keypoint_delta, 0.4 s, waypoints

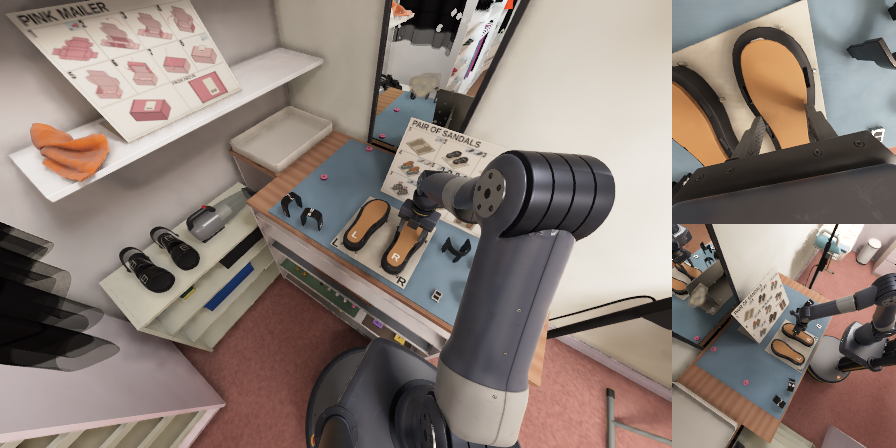R 254 632 428, 0 100 0, 81 0 -58, 59. Base. Camera 707, 0 81 59, 100 0 0

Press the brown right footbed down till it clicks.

R500500501517501487483501512 B500500500
